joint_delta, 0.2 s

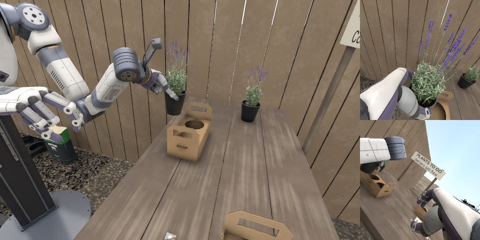R joints 68 28 -82 118 12 -54 65, 531 82 1033, 42 35 -84, 65 53 54, 46, tips 15 17 124, 24 78 125, 6 77 125, -10 40 66, -22 39 60. L joints 27 7 5 105 -58 -112 113, 512 469 1004, 48 53 -70, 74 -67 0, 78, tips 15 -1 124, 23 -97 127, 6 -91 126, -10 -43 56, -22 -42 51. Torso joints 722. Base. Camera 912 -31 1241, -52 71 -48, 80 60 2

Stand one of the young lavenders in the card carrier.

R500500500499500501500501t500500500i500500500m500500499r500500500l501500500 L520491512449462478549485t501484500i499501500m500509499r500500500l501500500 B500500500
